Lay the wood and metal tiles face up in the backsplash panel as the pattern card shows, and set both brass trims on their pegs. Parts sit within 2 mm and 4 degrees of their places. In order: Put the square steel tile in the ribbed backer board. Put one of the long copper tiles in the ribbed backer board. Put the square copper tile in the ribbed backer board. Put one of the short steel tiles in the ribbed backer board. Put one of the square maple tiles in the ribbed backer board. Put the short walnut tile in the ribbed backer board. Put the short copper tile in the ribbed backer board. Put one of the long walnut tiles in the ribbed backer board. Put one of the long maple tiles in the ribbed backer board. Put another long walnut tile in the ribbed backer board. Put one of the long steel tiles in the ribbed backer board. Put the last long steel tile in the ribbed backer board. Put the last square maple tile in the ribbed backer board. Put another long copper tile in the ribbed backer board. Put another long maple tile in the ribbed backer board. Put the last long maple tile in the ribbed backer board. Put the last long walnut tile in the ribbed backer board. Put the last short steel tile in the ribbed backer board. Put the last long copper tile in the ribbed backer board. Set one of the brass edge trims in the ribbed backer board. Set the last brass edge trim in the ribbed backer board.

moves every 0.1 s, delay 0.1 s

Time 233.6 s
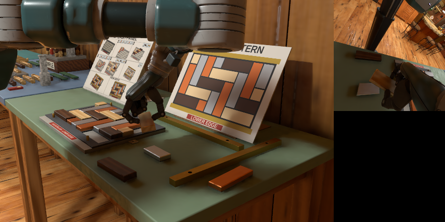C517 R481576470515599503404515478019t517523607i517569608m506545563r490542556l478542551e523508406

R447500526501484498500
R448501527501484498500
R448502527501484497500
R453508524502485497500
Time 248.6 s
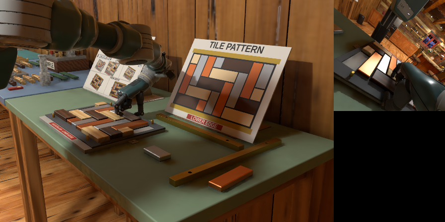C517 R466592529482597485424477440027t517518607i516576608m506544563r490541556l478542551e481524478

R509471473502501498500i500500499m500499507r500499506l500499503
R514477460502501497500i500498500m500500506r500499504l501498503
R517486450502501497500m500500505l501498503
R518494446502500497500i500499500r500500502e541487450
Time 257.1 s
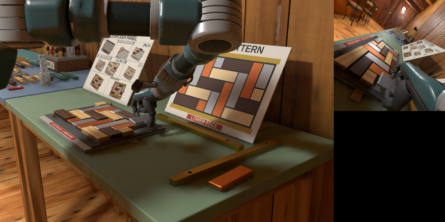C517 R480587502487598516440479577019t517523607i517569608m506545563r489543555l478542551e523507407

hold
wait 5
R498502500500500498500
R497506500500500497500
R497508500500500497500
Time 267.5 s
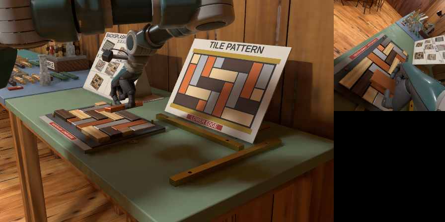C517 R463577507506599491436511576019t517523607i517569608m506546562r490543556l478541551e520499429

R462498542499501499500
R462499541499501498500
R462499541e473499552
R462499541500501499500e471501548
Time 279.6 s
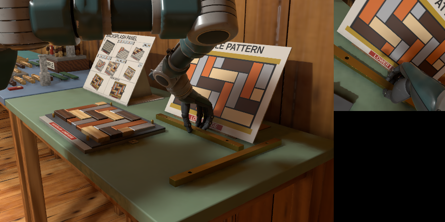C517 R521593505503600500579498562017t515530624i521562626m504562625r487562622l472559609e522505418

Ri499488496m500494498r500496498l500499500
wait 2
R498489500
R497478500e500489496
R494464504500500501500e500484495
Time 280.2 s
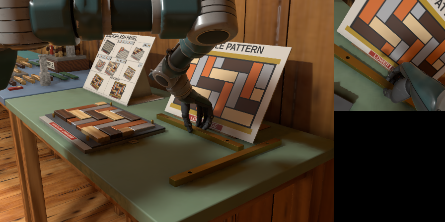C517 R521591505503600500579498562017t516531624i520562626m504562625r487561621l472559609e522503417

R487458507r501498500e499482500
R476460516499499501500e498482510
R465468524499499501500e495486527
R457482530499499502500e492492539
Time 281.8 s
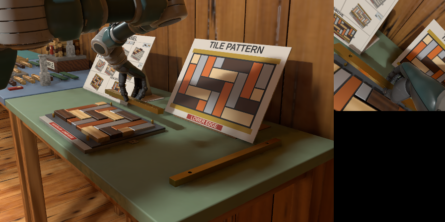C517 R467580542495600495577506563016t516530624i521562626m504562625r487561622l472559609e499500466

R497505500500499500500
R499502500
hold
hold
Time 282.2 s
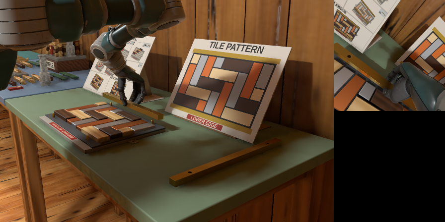C517 R467582543495600495577507564017t516530624i521562625m505562625r487561622l472559609e498501467

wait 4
R499502499
R500504498500499500500
R500506498
R500505499
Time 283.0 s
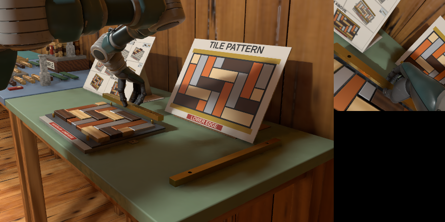C517 R467583542495600495576507565017t516530624i521562625m505562625r487561622l472559609e499502466

hold
R498500500
hold
hold
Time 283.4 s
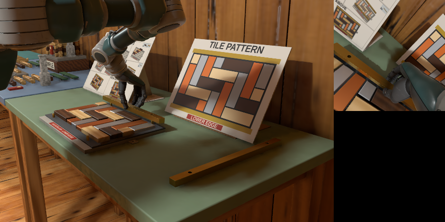C517 R467585542495600495576507565017t516530624i521562625m505562625r487561622l472559609e499503467

hold
R499501499
R499503499
R499504500
R499504500
Rt498522493i500488496m500495498
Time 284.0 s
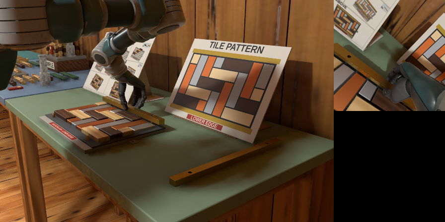C517 R467586542495600495576507565017t516530624i521562625m505562625r487561622l472559609e498504467

hold
R499499499
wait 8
Rt499511497i499494498m500497499r500498500
Rt499500500i500499500m500499500r500499500
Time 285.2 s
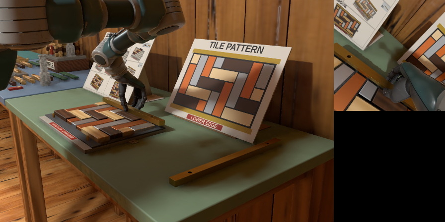C517 R467587542495600495576507565017t516530625i521562625m504562625r487562622l472559609e498504467

Rt500499500i500501500m500501500r500501500l500501500
Rt500499500i500502500m500502500r500502500l500502500
Rt500499500i500502500m500503500r500503500l500503500
R498500500t500496500i500504500m500504500r500506500l500506500
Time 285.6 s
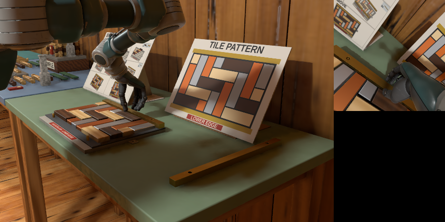C517 R467586542495600495576507565021t516528625i521564626m504564625r487564622l472560609e499504467

Ri500504500m500504500l500508500
Rl501508500
Rl501506500
hold
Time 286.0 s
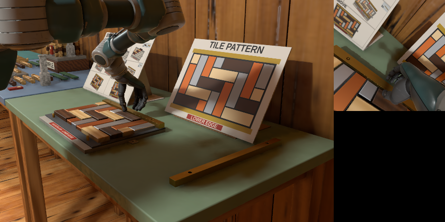C517 R467587542495600495576507565028t515525625i521568626m504568625r487568622l473570609e498504467

hold
hold
R499490499500499500500
R500479496500497500500t500499500i500502500m500502500r500502500l500502500
R507470488501492500500t500497500i500503500m500503500r500503500l500503500
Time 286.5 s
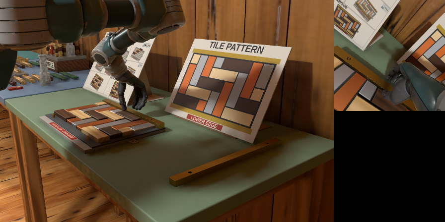C517 R467583542495600495575507566029t515525625i521569626m504569625r487569622l473571609e500502466

R515470477501487499500
R525477466501483499500e531483455
R530487459500481499500e533488445
R533495455500480500500e531494438
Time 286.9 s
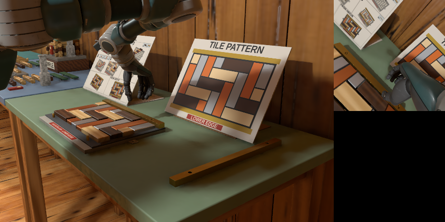C517 R475574532497600496562505579034t515522625i521571626m504571625r487571622l473574609e508496454

R534499454501480500500e527499433
R534500454501480500500
R533500454501480500500
R533499454501481500500
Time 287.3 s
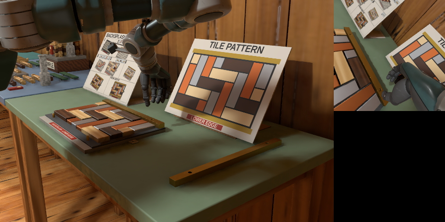C517 R491573511499600496534504594034t515522625i521571626m504571625r487571622l473574609e521496420

R534500454501481499500
R534499455501480499500
R534500455501480500500
R534500455501480500500
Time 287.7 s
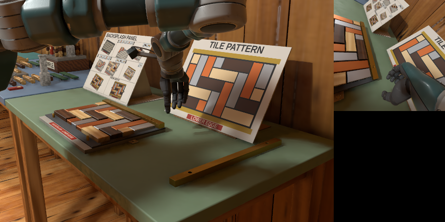C517 R506573493500600497507503600034t515522625i521571626m504571625r487571622l473574609e521500392

R534500455501480499500
R534500454501480499500
R534499454501480500500
R534499455501479500500
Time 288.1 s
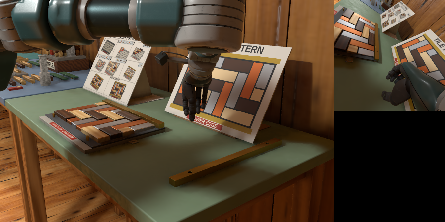C517 R521574475500600499480501598034t515522625i521571626m504571625r487571622l473574609e515506373

R534500455501479500500
R534503455501480500500
R533506456501480500500
R527513464500482500500
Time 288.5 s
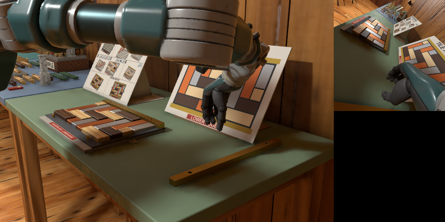C517 R535575457499600501454499589034t515522625i521571626m504571625r487571622l473574609e512508366

R520520473500485500500
R511522484499489499500
R505518492500492499500
R501511497
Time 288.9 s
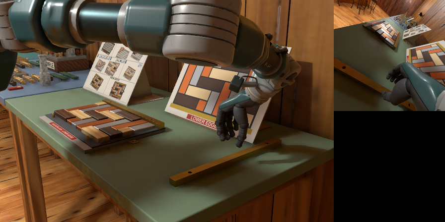C517 R541583449499600501439498580034t515522625i521571626m504571625r487571622l473574609e514507369

R499506499500498500500
hold
hold
hold
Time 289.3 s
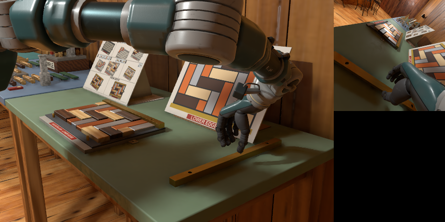C517 R541584449499600501438498578034t515522625i521571626m504571625r487571622l473574609e514507370

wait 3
R499506500
R499512500
R499516500
R499515500
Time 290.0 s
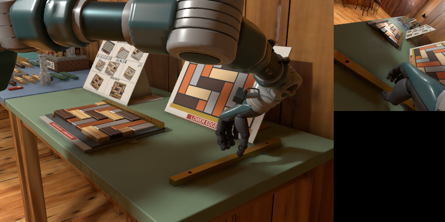C517 R542589449499600501438498579034t515522625i521571626m504571625r487571622l473574609e515507372

R498512499
R498508499
R499504500
R499501500
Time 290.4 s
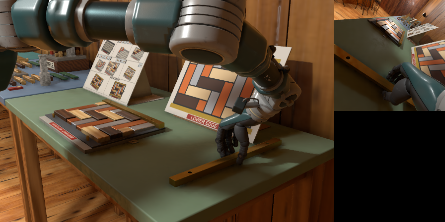C517 R542593449499600501438498578034t515522625i521571626m504571625r487571622l473574609e516507374

hold
hold
hold
Rt500507500i500494500m500495500r500494500l500496500
hold
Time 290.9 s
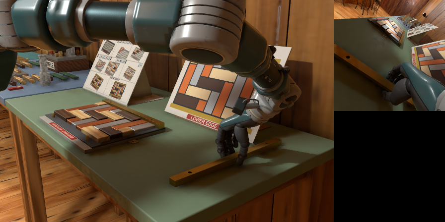C517 R542593449499600501438498578032t515523625i521570626m504570625r487570622l473573609e516507374

Rt500507500i500494500m500495500r500494500l500496500
Rt500506500i500494500m500495500r500494499l500495500
Rt500505500i500494500m500495500r500494499l500495500
Rt500501500i500499500m500494500r500499500l500495500
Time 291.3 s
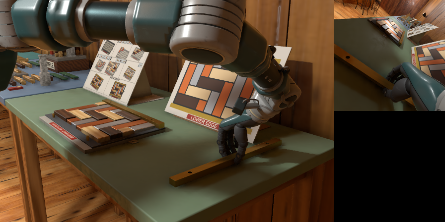C517 R542593449499600501438498578019t515529625i521563626m504564626r487563622l473566610e516507374

Rt500507498i500496499m500499499r500499500l500493500
Rt501516495i499493497m500498498r500498499
Rt502523492i499488496m500496497r501496499
Rt502523492i499488496m500494498
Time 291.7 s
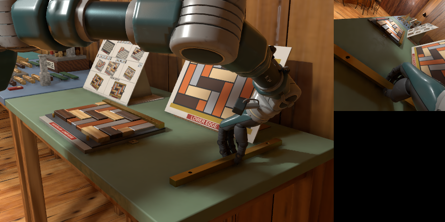C517 R542593449499600501438498578017t515531625i521563626m504563625r488563622l473560610e516507374

hold
R498499500
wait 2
R498490500
R498478500
R497464499
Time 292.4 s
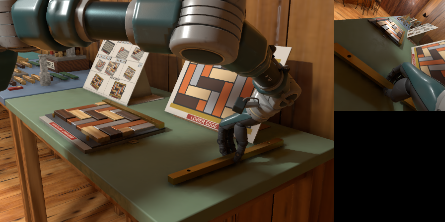C517 R542589449499600501438498578017t516531625i521563626m504563625r488562622l473559610e515507372

R494456496
R485457490500495500500
R474464486499490500500
R460479492499485499500
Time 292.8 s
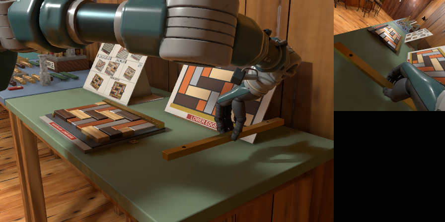C517 R537574446499600501433499574017t516531625i521563626m504563625r488562622l473559610e511508364

R451491503499483499500
R448498516499482500500
R450499524499482500500
R451499529499482500500t500521492i500487496r500497499
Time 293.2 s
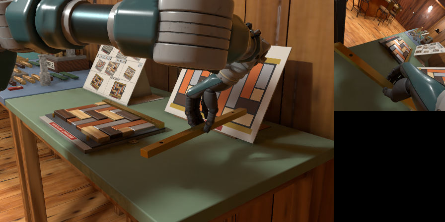C517 R517571450500600500417501556016t516531625i521563626m504563625r488562622l473559610e511508365

R451499529499482500500
R451499528500482500500
R451499528500482499500
R451498528500482499500e514492541
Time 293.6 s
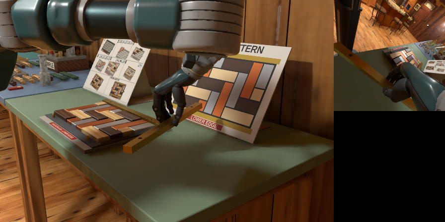C517 R498572462501600499406502533016t516532624i521563626m504563625r488562622l473559610e518505379

R451498529500483499500e513490547
R452498528500483500500e511490550
R451499528500482500500t499521493e508492555
R451499528501482499500e504493558
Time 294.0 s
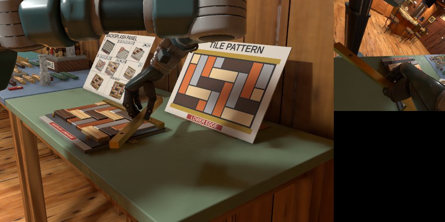C517 R478572473503600499400503509016t516532624i521563626m504563625r488562622l473559610e522501400

R451499528501483499500e500494560
R452498528500483499500e496495561
R452499528500483499500e491498563
R452499528501482499500e485497563
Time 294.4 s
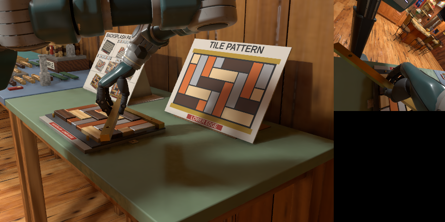C517 R459572485504600499401504484017t516531624i521563626m504563625r488562622l473559610e520499426

R451499527501482500500e480499562
R451498527501482500500e476501559
R451498528501483499500e471502558
R452502528501483499500e466503556
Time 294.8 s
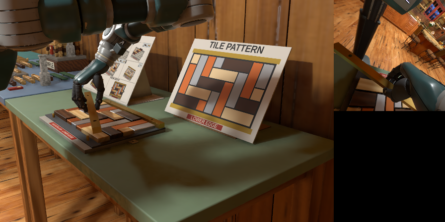C517 R442572495505600501407505462017t516531624i521563626m504563625r488562622l473559610e514498445

R454505527501483499500e463507552
R461513522500484499500e465512543
R471518516501487500500e471516532
R483519509501490500500e480514520
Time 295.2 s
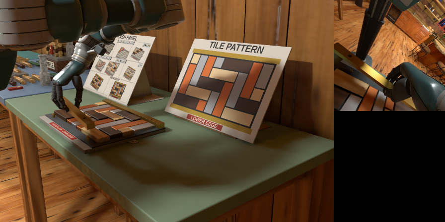C517 R423576506505600503420506441017t516531624i521563626m504563625r488562622l473559610e496503469

R492516504501493500500e488510511
R497511501
R498505500
hold
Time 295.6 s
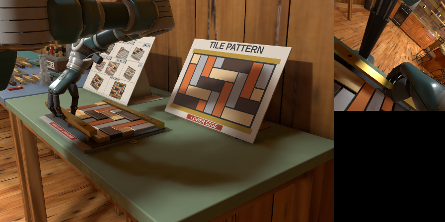C517 R422582507505600504424506436017t516531624i521563626m504563625r488562622l473559610e493506472

Rt498521493
hold
hold
R499500500
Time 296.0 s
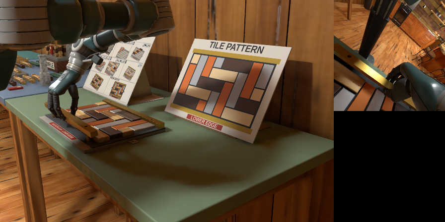C517 R422582507505600504424506436017t515531625i521563626m504563625r488562622l473559610e493506472

hold
hold
hold
R498502499
R498504500
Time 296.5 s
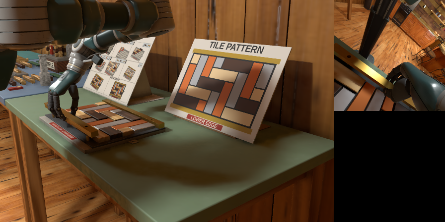C517 R422582507505600504424506436017t515531625i521563626m504563625r488562622l473559610e493506472

R499506500500500499500
R499505500
hold
hold
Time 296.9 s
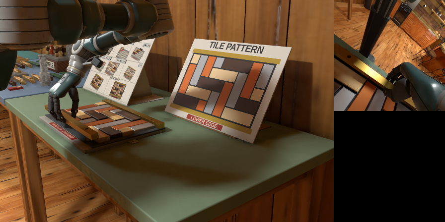C517 R421584507506600504424507436017t515531625i521563626m504563625r488562622l473559610e492508473

R499499500
hold
hold
R499501499
R499503499
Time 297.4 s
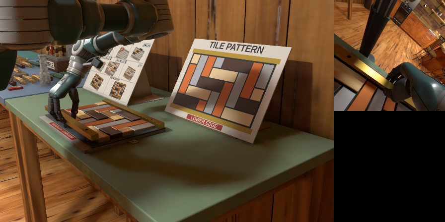C517 R422585507506600504424507436017t515531625i521563626m504563625r488562622l473559610e492508473

R499505499
R499505500
R498505500
hold
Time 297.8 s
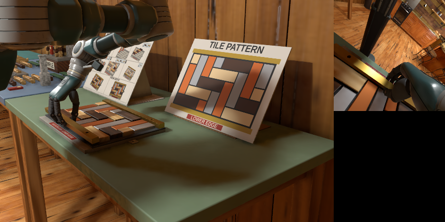C517 R422587507506600504424507436017t515531625i521563626m504563625r488562622l473559610e492509473

R499501499
R499499499
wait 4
Rt500521493r500496498
hold
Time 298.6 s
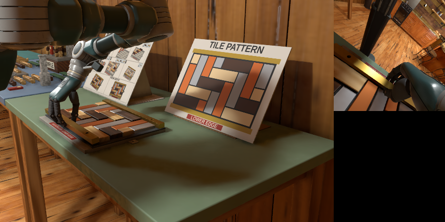C517 R422587507506600504424507436017t515531625i521563626m504563625r487562622l473559610e492509473

hold
hold
hold
R499500500t500513496i499492497m500497498r500498499
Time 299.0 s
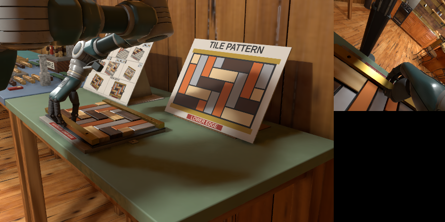C517 R422587507506600504424507436017t515531625i521563626m504563625r487562621l473559610e492509473

Rt500502500i500499500m500499500r500499500
Rt500499500i500501500m500501500r500501500l500501500
Rt500499500i500501500m500501500r500502500l500502500
Rt500498500i500502500m500502500r500502500l500503500
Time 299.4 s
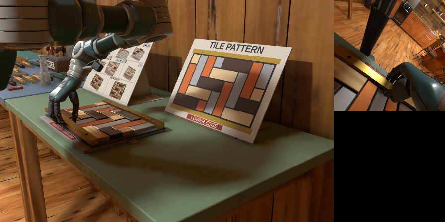C517 R422587507506600504424507436020t515529625i521564626m504564626r487564622l472560610e492509473

Rt500498500i500503500m500503500r500503500l500503500
Rt500494500i500504500m500505500r500504500l500508500
Rm500503500l500508500
Rt500497500l500507500
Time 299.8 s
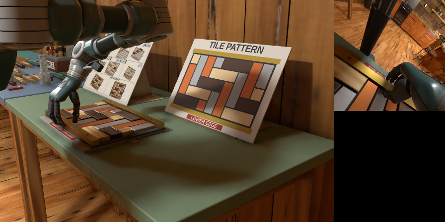C517 R422587507506600504424507436029t515525625i521568626m504569626r487568622l472568610e492509473

Rt500500499
hold
Rt500501500
Ri500499499
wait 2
R498490499
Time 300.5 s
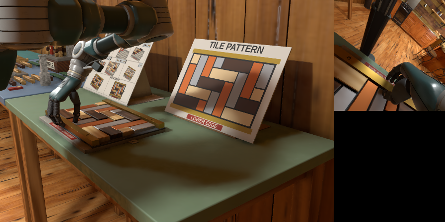C517 R422587507506600504424507436028t515525625i521568625m504569626r487568622l472571610e492509473

R498480499t500498500i500503501m500502500r500503500l500502500
R495468497t500492500i500509501m500508500r500509500l500508500
R490461493t500490500i500511500m500510500r501511500l500510500e502478498
R484456488t500492500e500473499
